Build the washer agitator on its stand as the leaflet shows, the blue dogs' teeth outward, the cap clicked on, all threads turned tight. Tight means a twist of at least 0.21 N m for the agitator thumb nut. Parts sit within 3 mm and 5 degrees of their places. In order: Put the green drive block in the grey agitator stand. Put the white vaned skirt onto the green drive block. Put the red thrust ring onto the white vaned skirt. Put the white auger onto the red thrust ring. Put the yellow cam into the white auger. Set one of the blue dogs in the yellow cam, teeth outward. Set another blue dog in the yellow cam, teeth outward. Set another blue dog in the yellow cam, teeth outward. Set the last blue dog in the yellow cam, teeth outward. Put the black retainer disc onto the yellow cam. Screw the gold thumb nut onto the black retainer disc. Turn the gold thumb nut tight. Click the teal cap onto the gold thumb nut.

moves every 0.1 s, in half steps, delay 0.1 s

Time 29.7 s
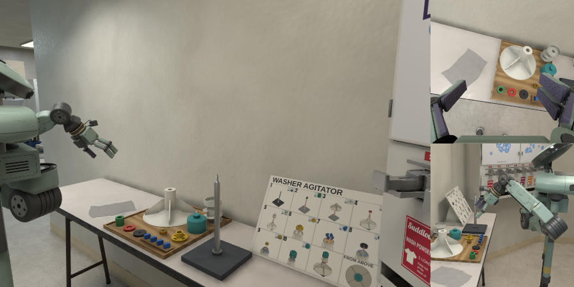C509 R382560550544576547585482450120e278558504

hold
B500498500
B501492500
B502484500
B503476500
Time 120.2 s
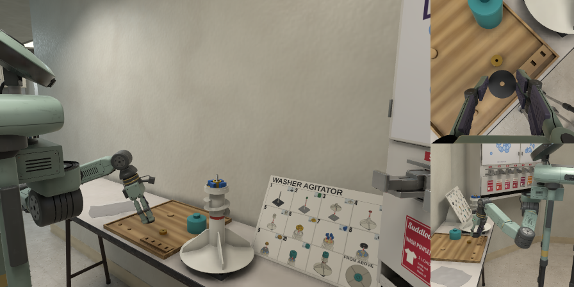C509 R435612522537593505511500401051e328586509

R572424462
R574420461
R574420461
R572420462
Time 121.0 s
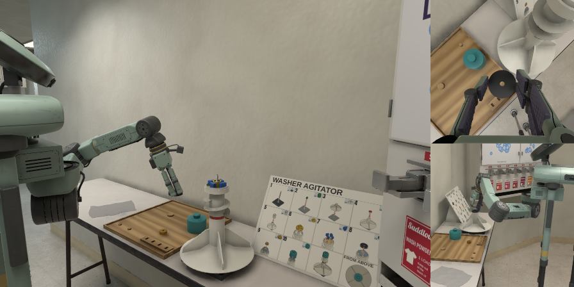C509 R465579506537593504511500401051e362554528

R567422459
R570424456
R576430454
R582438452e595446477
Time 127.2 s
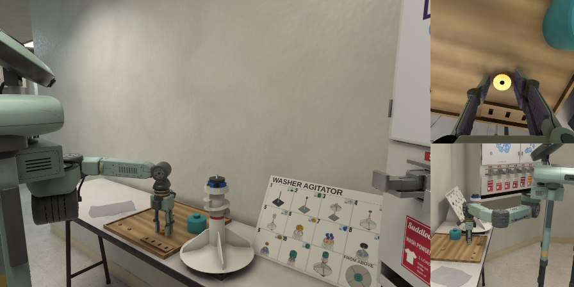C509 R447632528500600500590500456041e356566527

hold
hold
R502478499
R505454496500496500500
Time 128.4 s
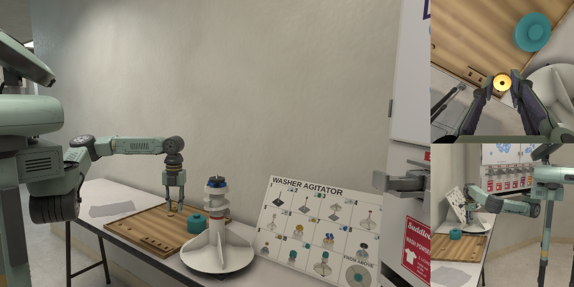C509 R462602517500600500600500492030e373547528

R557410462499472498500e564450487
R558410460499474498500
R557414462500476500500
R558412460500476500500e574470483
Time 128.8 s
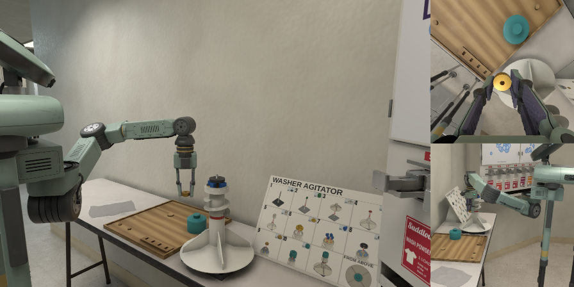C509 R474583509500600500599500513030e386535526

R560414456500472500500e579476482
R560420454500468500500e577468474
R561426448500464500500e580472468
R564432440502460499500e581474463
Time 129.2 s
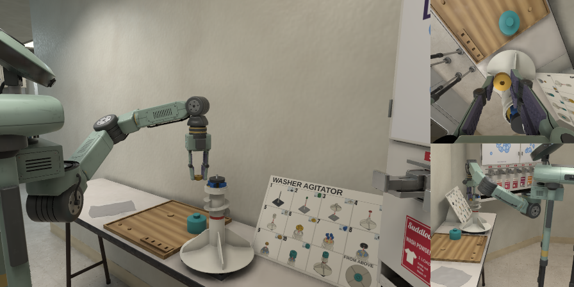C509 R486565500500600500595500532030e402528521

R560452438502458499500
R553466439500458500500
R537490454500468500500
R524508473499480498500
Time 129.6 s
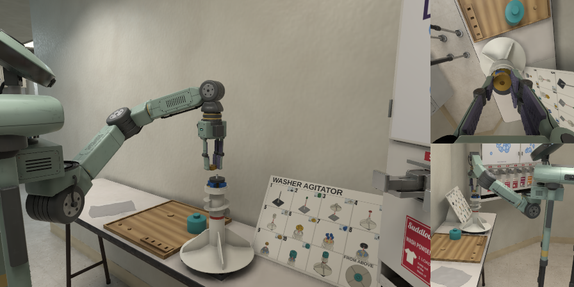C509 R499554488499600500581500559030e417521512

R510512490
R503506497
hold
hold
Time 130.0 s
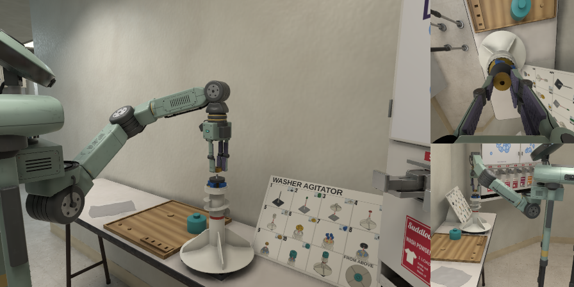C509 R502555484500600500575500566030e420520511

R498502501
R497506500
R499508498
R500510500
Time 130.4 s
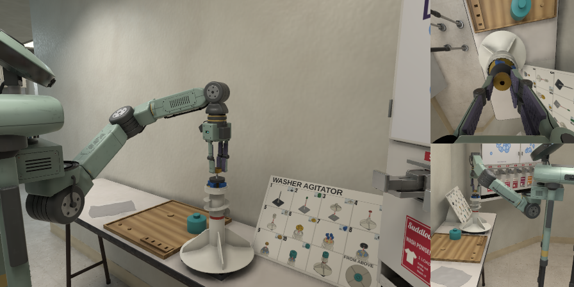C509 R502556484500600500576500566030e420521511

R500510500
R500510500
R500510500
R500510500
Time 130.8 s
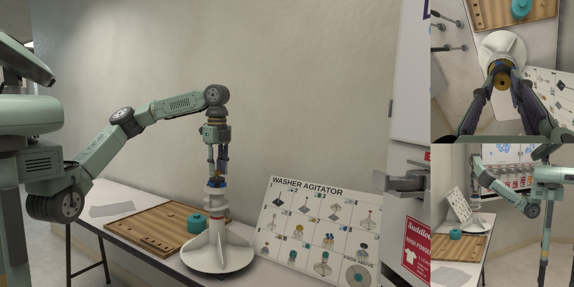C509 R502558484500600500576500565030e419521511

R500508500
hold
R500500500
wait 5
R500500500500544500500e518538516
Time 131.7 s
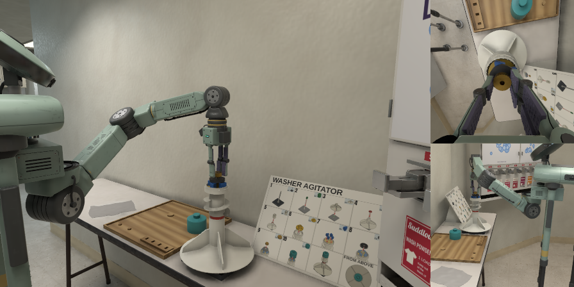C509 R502559484500600500576500565030e419522512

R500500500500586500500
R500500500500606500500
R500500500500610500500
R500500500500608500500
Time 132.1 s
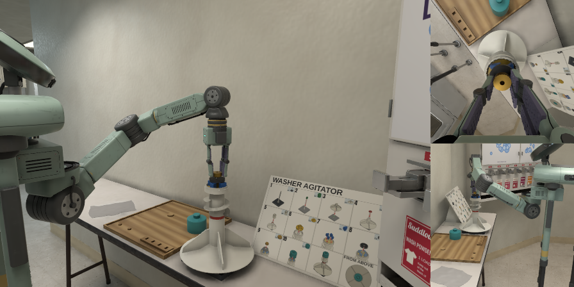C509 R502559484500600500595500531030e423529515

R500500500500610500500
R500500500500610500500
R500500500500610500500e507514505
R500500500500610500500e494494499
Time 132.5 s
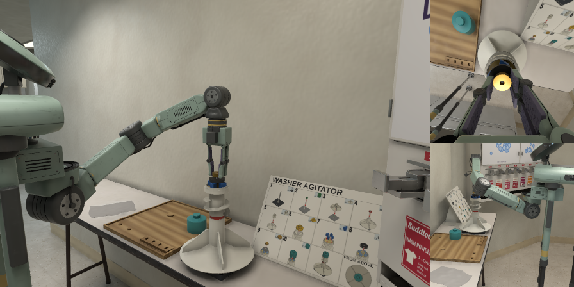C509 R502559484500600500584500446030e426535516

R500500500500610500500
R500500500500608500500e494494499
R500500500500608500500
R500500500500608500500e497496500
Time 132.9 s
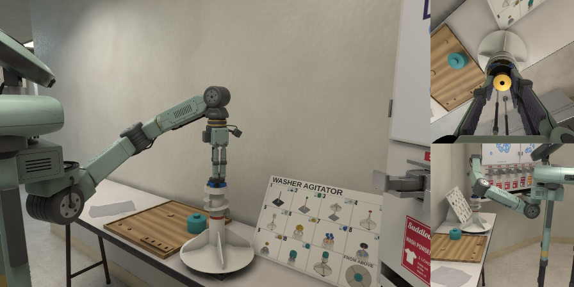C509 R502559484500600500521500402030e426535516

R500500500500610500500e497498500
R500500500500608500500e500502500
R500500500500608500500e500500500
R500500500500610500500e500498500
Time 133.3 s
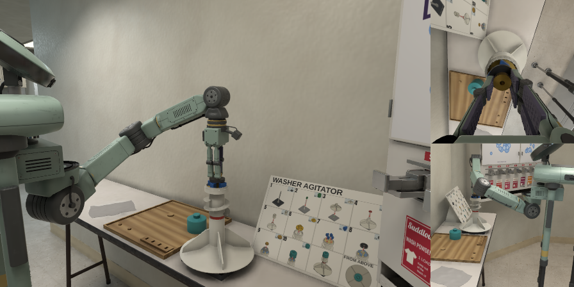C509 R502559484500600500455500411030e426535516

R500500500500612500500e497494500
R500500500500610500500
R500500500500610500500e499498498
R500500500500608500500e500500500
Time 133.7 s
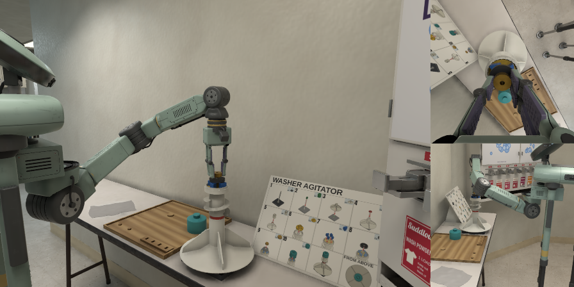C509 R502559484500600500402500479030e426535517

R500500500500610500500e499496498
R500500500500610500500e500500500
R500500500500610500500e503504500
R500502500501610502500e500500500
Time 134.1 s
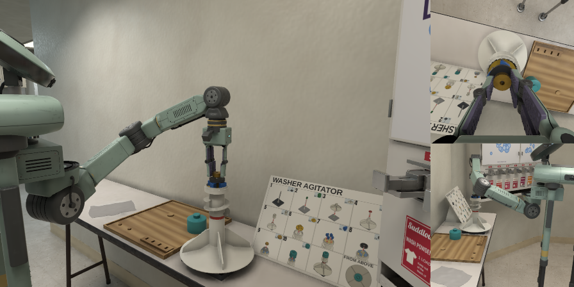C509 R502559484500600500415500553030e426534516

R500502500500608500500
R500502500500610500500e501504502
R500502500500604500500e502498499
R500502500500566500500
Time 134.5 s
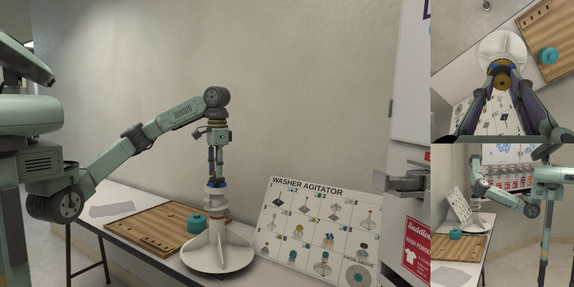C509 R502559484500600500478500598030e427536517

R498502501500526500500
hold
hold
R500500500
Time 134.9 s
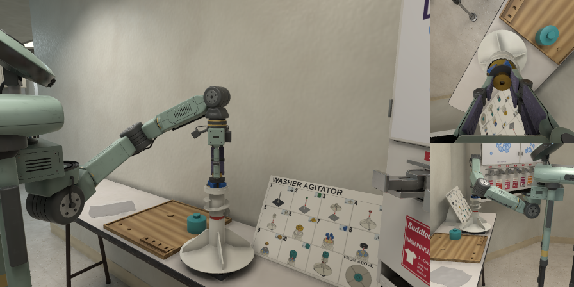C509 R502559484500600500508500600030e426536517

hold
hold
hold
R500500500500500500510
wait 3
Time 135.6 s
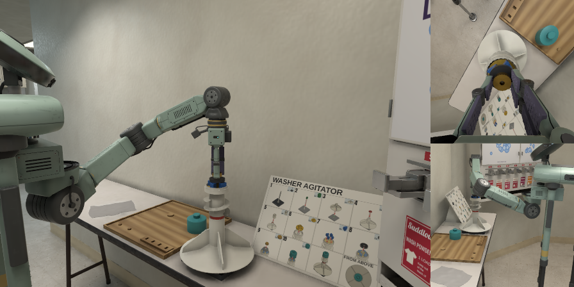C509 R502559484500600500508500600036e426536517

R500500500500498500500
R500500500500466500500
R498502501500424500500
R498500501501398502500
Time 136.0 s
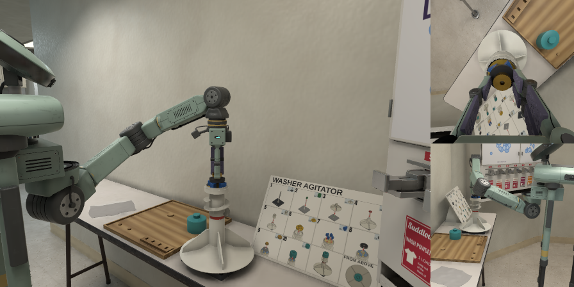C509 R502559484500600500492500600040e426535516

R500500500501390502500
R500500500500390500500
R500500500499394498500
R500498500500392500500e491484495
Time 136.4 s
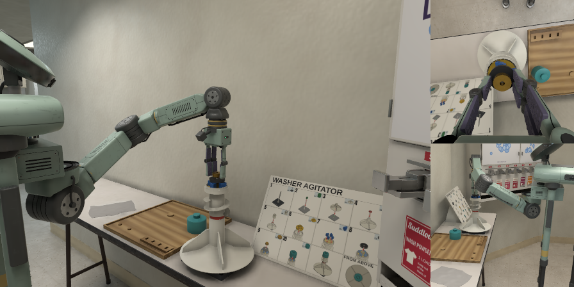C509 R502560484500600500431500572040e423529515

R500500500500392500500
R501500502500394500500e500500500
R500500500500392500500e497500500
R500500500500394500500e501506502
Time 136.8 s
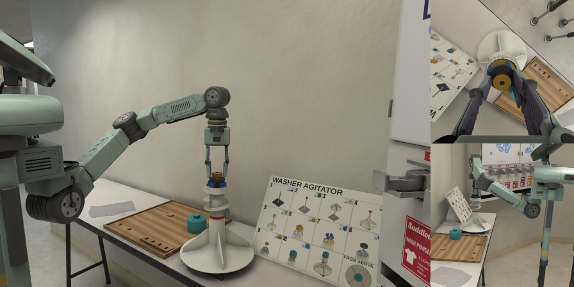C509 R502559484500600500400500493040e421526514

R500500500500392500500e497496500
R500500500500392500500e501502502
R500500500500392500500e497496500
R500500500500392500500e501504502
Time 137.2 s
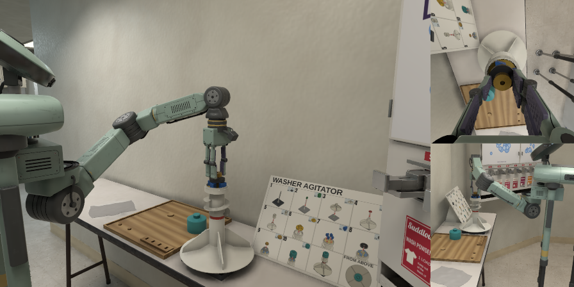C509 R502560484500600500434500425040e421526514

R500500500500392500500e501504502
R500500500500392500500e504506502
R500500500500392500500e500500500
R500500500500394500500e500498500
